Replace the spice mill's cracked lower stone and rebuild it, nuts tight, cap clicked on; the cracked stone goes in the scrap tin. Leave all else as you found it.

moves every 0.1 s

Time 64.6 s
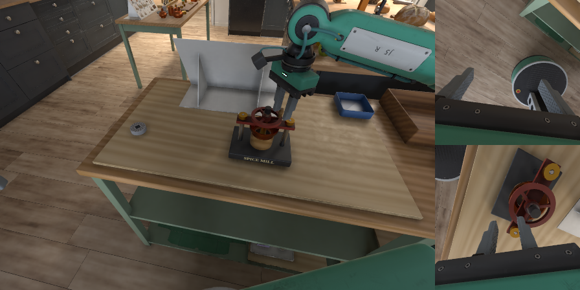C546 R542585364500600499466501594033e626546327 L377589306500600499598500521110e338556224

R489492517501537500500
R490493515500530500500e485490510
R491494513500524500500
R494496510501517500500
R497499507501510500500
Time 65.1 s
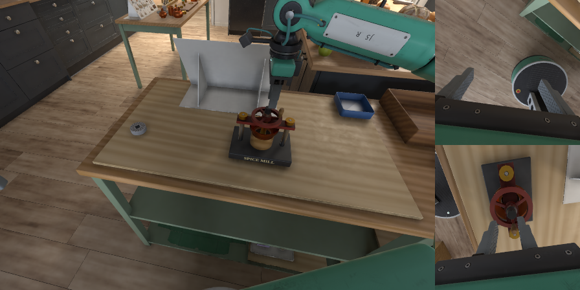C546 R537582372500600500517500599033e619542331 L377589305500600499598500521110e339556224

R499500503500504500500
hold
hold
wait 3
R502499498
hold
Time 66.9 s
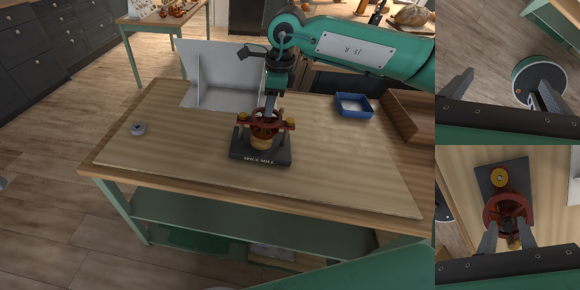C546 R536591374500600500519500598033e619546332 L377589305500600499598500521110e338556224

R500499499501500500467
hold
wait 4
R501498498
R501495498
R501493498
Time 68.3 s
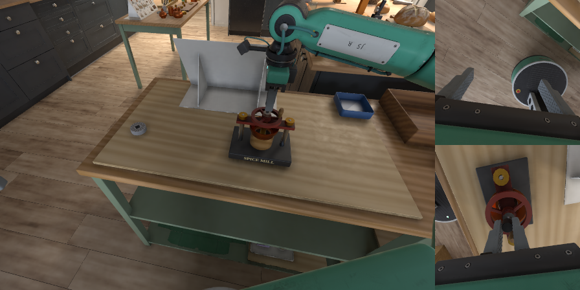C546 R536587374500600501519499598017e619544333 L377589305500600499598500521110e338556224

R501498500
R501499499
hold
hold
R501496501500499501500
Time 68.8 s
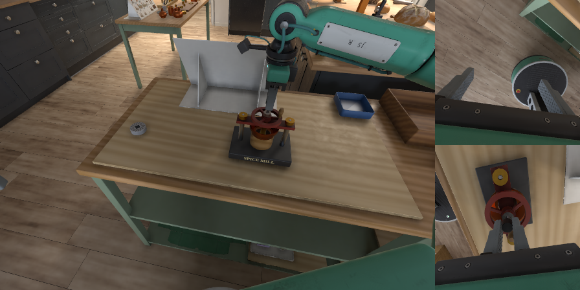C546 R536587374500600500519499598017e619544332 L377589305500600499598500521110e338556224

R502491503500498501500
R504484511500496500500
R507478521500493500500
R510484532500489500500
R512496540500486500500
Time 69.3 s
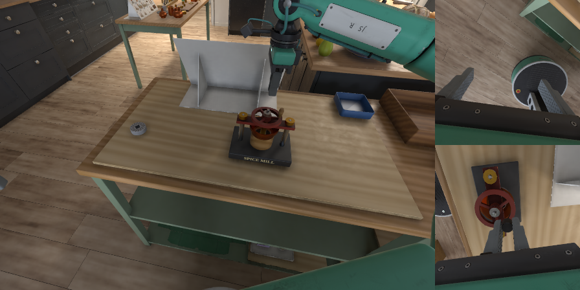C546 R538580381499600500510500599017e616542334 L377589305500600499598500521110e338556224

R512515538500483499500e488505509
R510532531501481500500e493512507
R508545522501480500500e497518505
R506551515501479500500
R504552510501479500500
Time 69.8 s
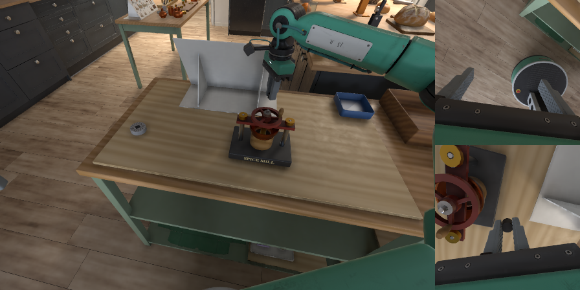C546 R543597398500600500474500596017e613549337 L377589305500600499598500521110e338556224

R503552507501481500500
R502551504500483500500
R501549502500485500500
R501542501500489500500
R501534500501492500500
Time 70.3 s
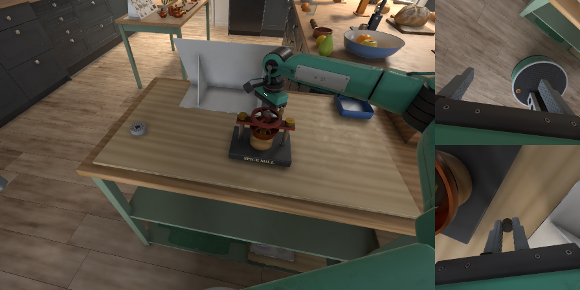C546 R543621400500600500448500585017e612561338 L377589305500600499598500521110e338556224

R501523499
R500514499
R500507499500500500500
hold
hold
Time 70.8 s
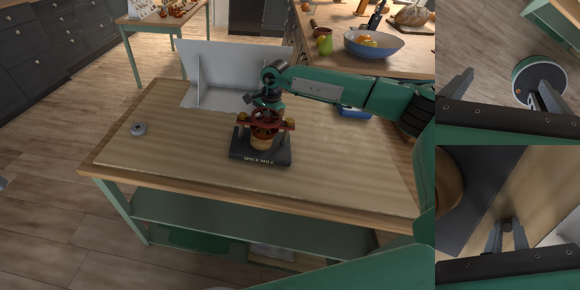C546 R543630401500600501443500582017e612564338 L377589305500600499598500521110e338556224

R501500499500500500515
hold
hold
hold
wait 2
R500494499
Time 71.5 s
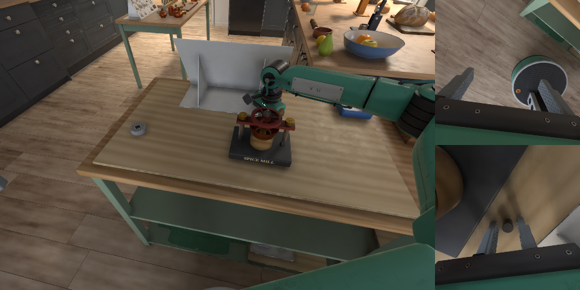C546 R543631401500600500443500582032e612564338 L377589305500600499598500521110e338556224

R500486499
R501474499500503500500e500487501
R501463498500507500500
R500453497500511500500
R499448496500514500503
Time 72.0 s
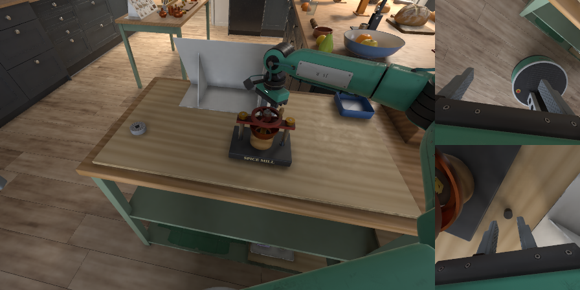C546 R543615400500600501451500587032e613557337 L377589305500600499598500521110e338556224

R499446495500517500500
R499446493500519501500
R498446488499520501500
R497448484499521500500e498476498
R494454476500520500500
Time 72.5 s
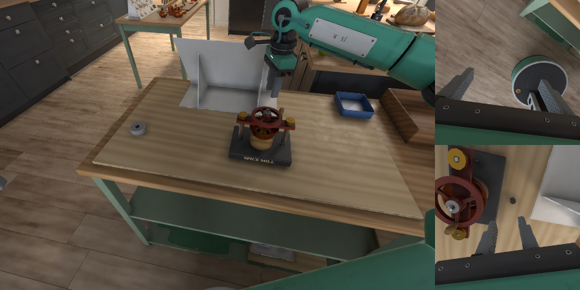C546 R542590396499600500480500598035e613546336 L377589305500600499598500521110e338556224

R491463468500519500500
R490484462500517500500
R490503461500515500500
R492516467499512500500
R494519476499508500500
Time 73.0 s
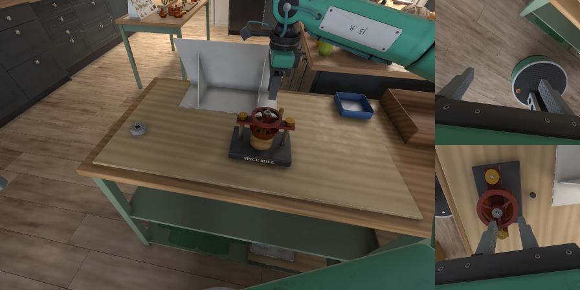C546 R537582378500600501514499599035e617543333 L377589305500600499598500521110e338556224

R497516485500505500500
R498511492
R500505496
hold
hold
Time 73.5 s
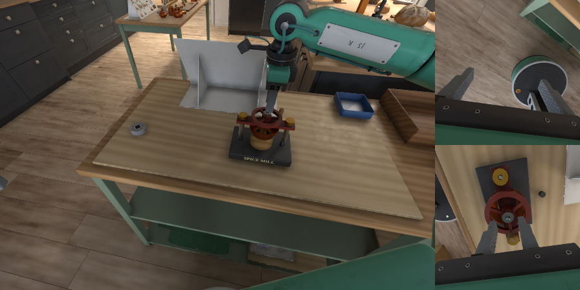C546 R536587374500600501518499598035e619545332 L377589305500600499598500521110e338556224

hold
R500503499
R500507500
R500512500
R501514500e499503501
R501512499
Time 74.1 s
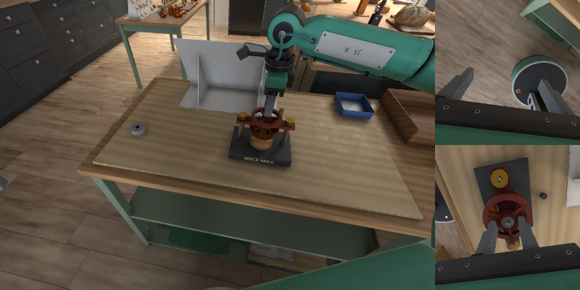C546 R536592374500600500518500598035e619546332 L377589305500600499598500521110e338556224

R501507499
R500503499
hold
R501500499
R501500499500500500465
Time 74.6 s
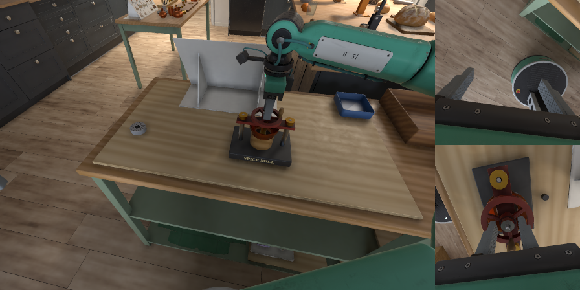C546 R536594374500600501518499598035e619547332 L377589305500600499598500521110e338556224

hold
hold
hold
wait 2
R501493499
R501485499
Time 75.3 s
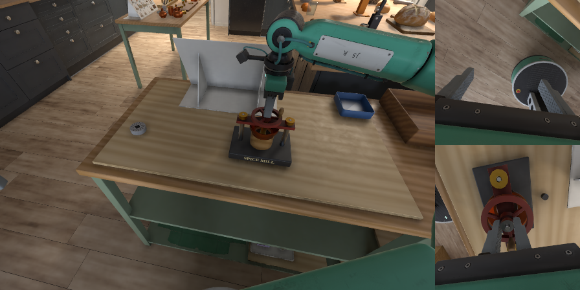C546 R536592374500600500518500598021e619546332 L377589305500600499598500521110e338556224

R501471499
R503462499
R510462501
R518472504
R528494508
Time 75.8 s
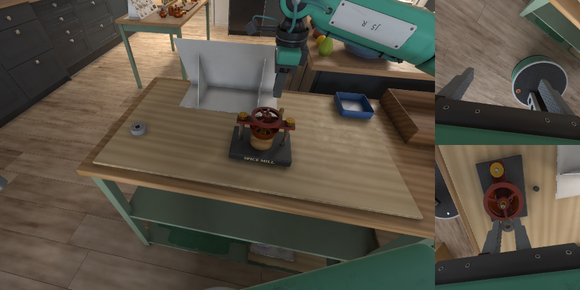C546 R541577376500600501518499598021e620541331 L377589305500600499598500521110e339556224

R535516510e519509487
R538533510e521514485
R536541510
R533545509
R531546508
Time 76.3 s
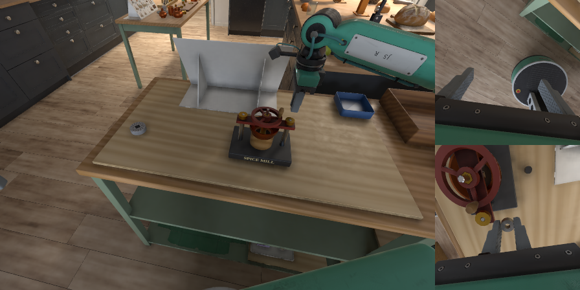C546 R559596381500600500518500598021e630549323 L377589305500600499598500521110e338556224

R529548507500501500500
R528549507
R525548507
R522546506e506513494
R517540504e502508497
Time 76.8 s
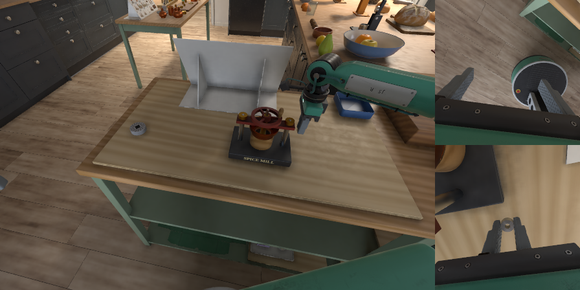C546 R571620385500600500519500598021e636558318 L377589306500600499598500521110e338556224

R511533503
R505523501
R502513500
R500505499
hold
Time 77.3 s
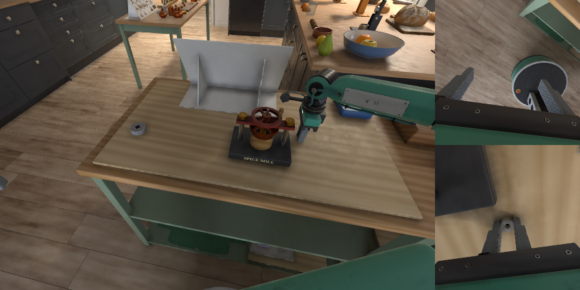C546 R574630386500600500519500598021e636561318 L377589306500600499598500521110e338556224

hold
R500499499
hold
hold
hold
R500499499500500500515
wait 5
R500495499
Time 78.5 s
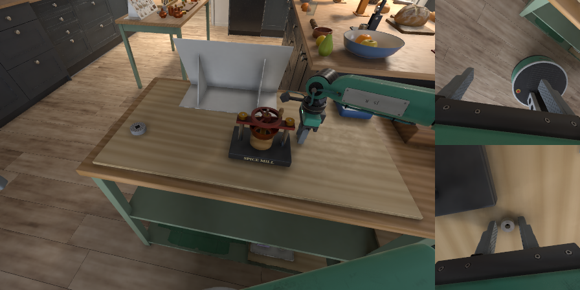C546 R574630386500600500519500598036e636561318 L377589305500600499598500521110e338556224

R499488499
R499476499
R498465498500500500509
R495455497
R491450496500500500524
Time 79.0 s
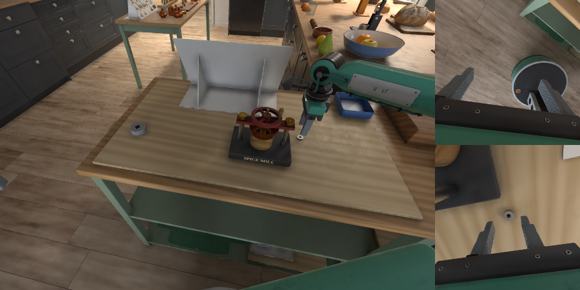C546 R573617385500600500519500598045e637557317 L377589305500600499598500521110e338556224

R485449495
R480451493500499500528e490483510
R475454491e487481512
R470458489500500500516
R463465488
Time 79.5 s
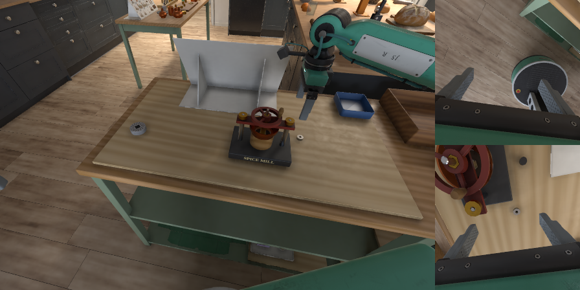C546 R561592382500600501518499598106e632549322 L377589305500600499598501521110e338556224

R459471487
R457480486
R457489486
R464499489e479493516
R473507491
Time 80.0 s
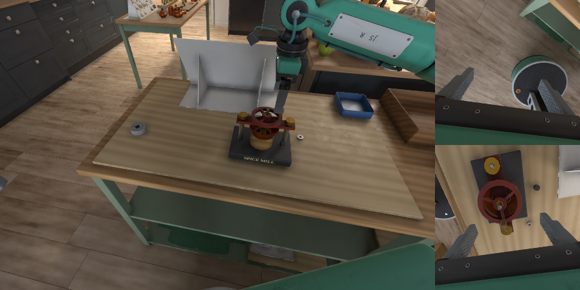C546 R540583375500600500518499598106e621543331 L377589305500600499598500521110e339556224

R485510494
R495510497
hold
R500501499
hold
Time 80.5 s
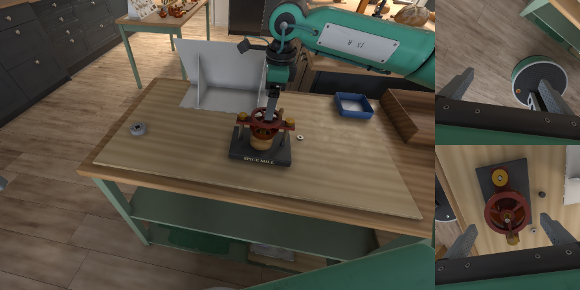C546 R536587374500600500518500598106e618544332 L377589305500600499598500521110e338556224

hold
R501505499
R501512499
R501520499
R501523499
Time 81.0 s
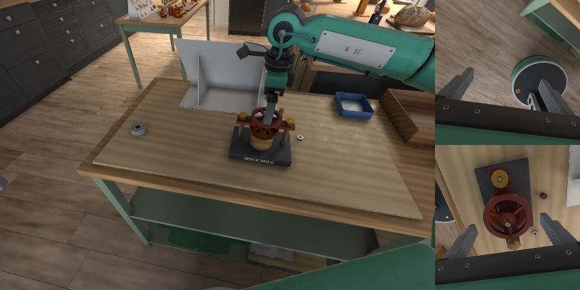C546 R536592374500600500518500598106e619546333 L377589305500600499598500521110e338556224

R501520499
R501513499
hold
hold
R501499499500500500460
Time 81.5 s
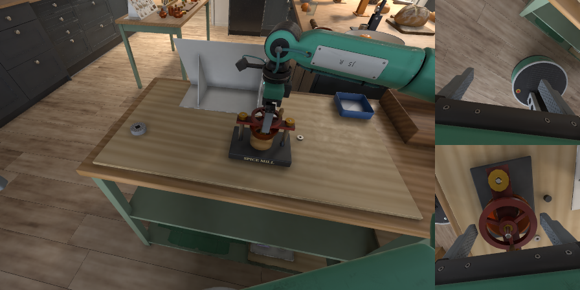C546 R536598374500600500518500598106e619549333 L377589305500600499598500521110e338556224

R501499500500500500460
R501500500500500500460
R500499499500500500490
R500500499500500500490
R500499499500500500490
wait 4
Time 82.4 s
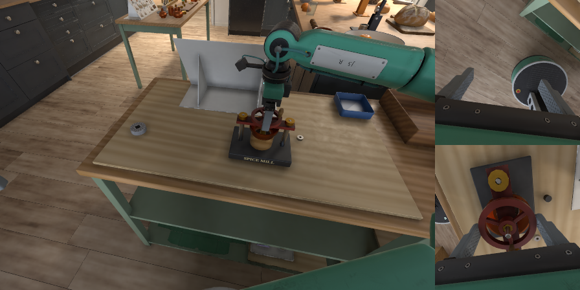C546 R536598374500600500518500598091e619549333 L377589305500600499598500521110e338556224

R501494499
R501486499
R501473499
R501463498e498484499
R506458495e501482496
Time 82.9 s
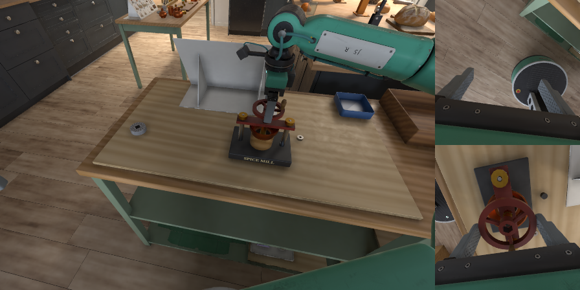C546 R536589374500600500518500598091e619545332 L377589305500600499598500521110e338556224

R514460490e506485492
R526476481e520495483
R536496474e532505474
R540514472
R539525473
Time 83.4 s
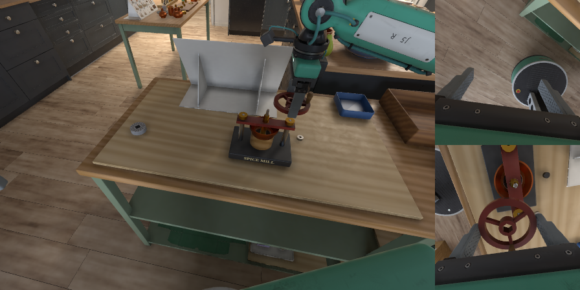C546 R550581364500600501518500598091e631544322 L377589305500600499598500521110e338556224

R535532475
R533536476
R530538478
R528540480
R526543482
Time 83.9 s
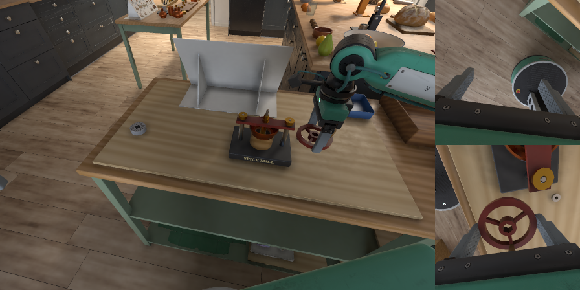C546 R566601352500600500518500598091e646554304 L377589306500600499598500521110e338556224

R523545483
R519545486
R514544490
R508538494
R504530496
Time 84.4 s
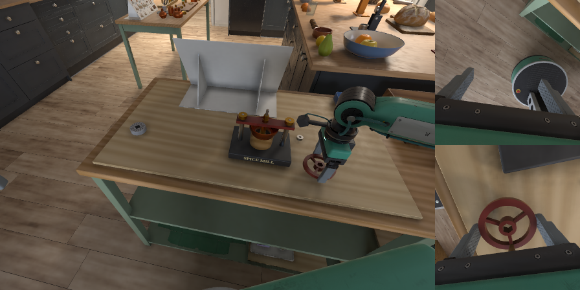C546 R575623347500600500518500598091e651561294 L377589306500600499598500521110e338556224

R502520498
R501512498e500499503
R500504499
hold
hold
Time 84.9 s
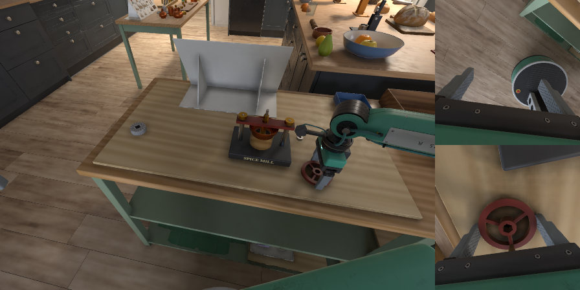C546 R576630346500600500518500598091e652561294 L377589306500600499598500521110e338556224

hold
R500499499
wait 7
R500499499500500500515
hold
hold
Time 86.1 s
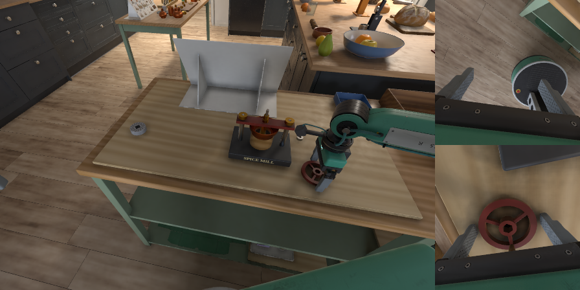C546 R576630346500600500518500598106e652561294 L377589306500600499598500521110e338556224

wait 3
R500495499
R500488500500502500500
R499478501500512500500
R498471502500524500497
R495468504500534500500
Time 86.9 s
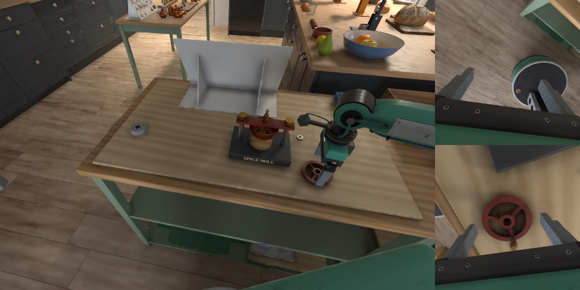C546 R575622347500600500535500594103e651560294 L377589306500600499598500521110e338556224

R493470506500541500489
R492473508500544500500
R492476508500544500487
R492478509500544500500e493491513
R492480509500544500485
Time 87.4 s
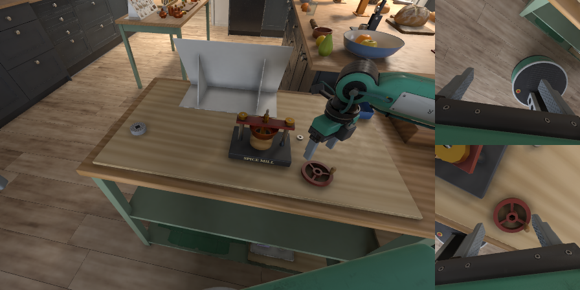C546 R571609351500600500591500542079e649557300 L377589306500600499598500521110e338556224

R491481509501544500500
R490482509500544500488
R490482510500544500500
R490483511500544500490
R489484511500544500500e489492516
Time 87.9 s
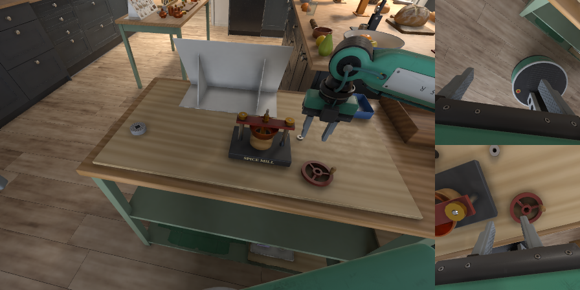C546 R566599357500600500593500463042e644554307 L377589306500600499598500521110e338556224

R488484512500544500500e490490515
R488484513501545500500e488491516
R487484514501544500500e485491518
R486485516500542500500e485490518
R485486517500540501497
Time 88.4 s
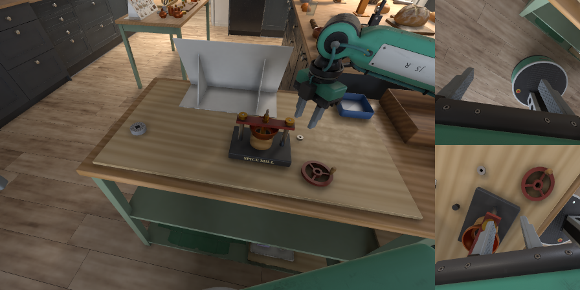C546 R559591364500600500538500408042e637549316 L377589306500600499598500521110e338556224

R485491516500534501500
R486497514500527500500
R491503509500519500500
R496506504500512500500
hold
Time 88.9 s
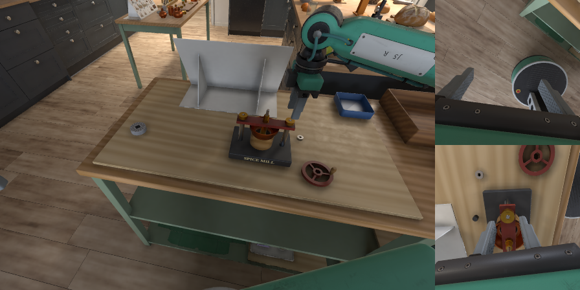C546 R553590371500600500496500400039e632547322 L377589305500600499598500521110e339556224

hold
R501499499
hold
R500500499
R500504499
R501508499
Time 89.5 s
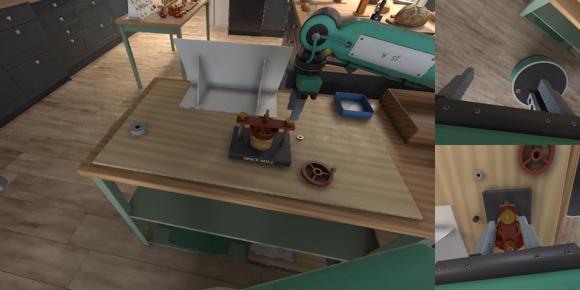C546 R553591371500600500494500400039e631547322 L377589306500600499598500521110e338556224

R501514499
R500517498
R500515499
R501509499
R501504499
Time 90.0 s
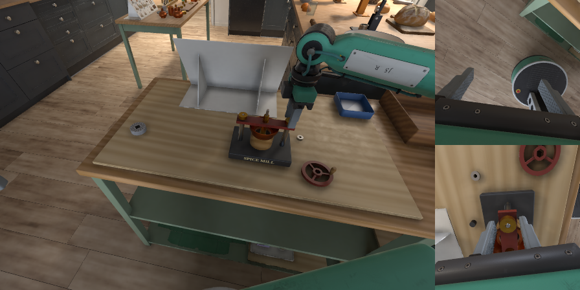C546 R553599371500600500494500400039e632550322 L377589305500600499598500521110e338556224

hold
hold
R500499499501500500461
hold
hold
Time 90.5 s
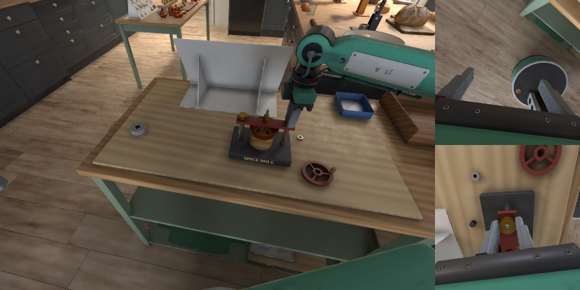C546 R553599371500600500494500400027e632550321 L377589306500600499598500521110e338556224

hold
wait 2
R500499499500489500500
R500499499500477500500e499499501
R500499499500463500500
R500499499500452500500
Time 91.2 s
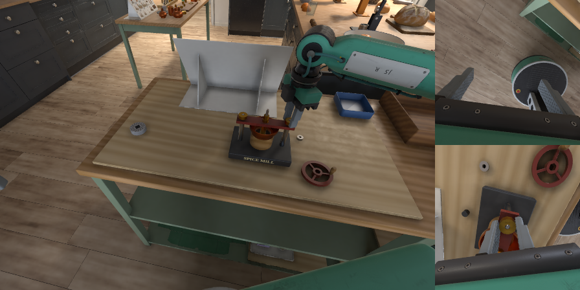C546 R553599371500600500533500406027e632550321 L377589305500600499598500521110e338556224

R500499499500447500500e498501502
R501499499500447499500
R501499499500446499500
R501499499500446500500
R500499499500447500500e499499501
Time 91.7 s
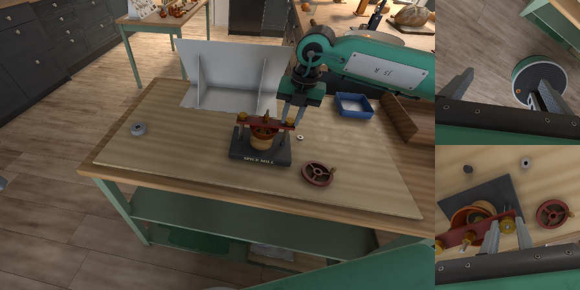C546 R553599371500600500597500475027e632551322 L377589305500600499598500521110e338556224

R501499499500447500500
R501499499500446500500
R501499499500446499500
R501499499500446499500
R501499499500446500500e499499501
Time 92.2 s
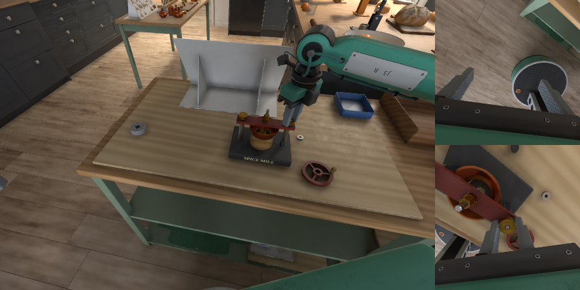C546 R553599371500600500581500559027e632552322 L377589305500600499598500521110e338556224

R501499499500446500500
R501499499500446500500
R501499499500447500500
R501499499501446500500
R501499499501446500500e500499500
